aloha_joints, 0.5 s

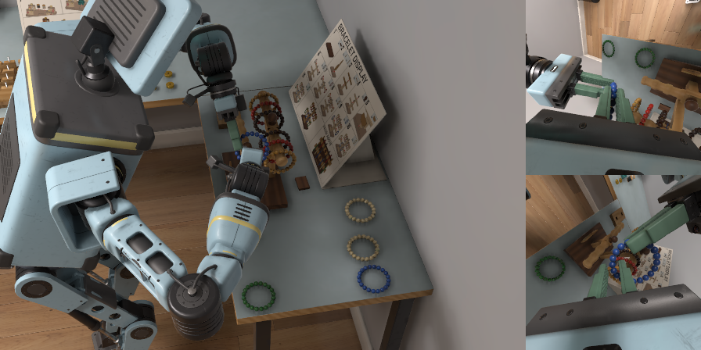R joints 121 72 -91 133 -70 39 -101, 413 -142 255, 24 78 -58, 31 50 81, 20. L joints 109 14 -65 113 -97 77 -95, 396 -101 287, 9 -61 -79, 23 78 -58, 10. Torso joints 418. Base. Camera 92 -1253 1481, 21 64 -74, 96 -29 1
[1.903, 0.251, -1.142, 1.978, -1.691, 1.342, -1.650, 0.09, 2.114, 1.260, -1.596, 2.327, -1.223, 0.672, -1.756, 0.19, 0.418, 0.000, 0.000, 0.000]

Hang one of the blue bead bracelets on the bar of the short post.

[1.929, 0.338, -1.132, 2.022, -1.611, 1.432, -1.665, 0.00, 2.184, 1.319, -1.632, 2.197, -1.144, 0.875, -1.902, 0.19, 0.417, 0.000, 0.000, 0.000]
